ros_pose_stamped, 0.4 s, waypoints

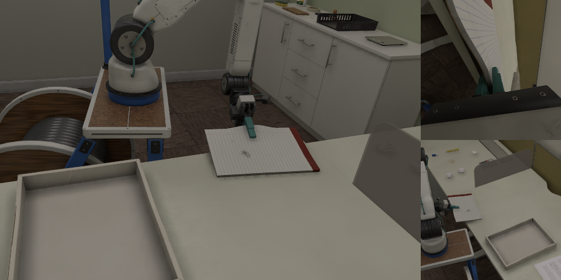R 592 -239 35, 8 -92 -39, 4 -38 92, 8. Camera 278 -1155 574, 17 84 -51, 99 -15 8
pose: {position: {x: 0.5921, y: -0.2389, z: 0.0346}, orientation: {x: 0.832, y: 0.038, z: 0.025, w: 0.553}}
gripper: {position: 0.0079}

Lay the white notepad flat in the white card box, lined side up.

pose: {position: {x: 0.5059, y: -0.3366, z: 0.1260}, orientation: {x: 0.822, y: -0.132, z: -0.088, w: 0.546}}
gripper: {position: 0.0000}
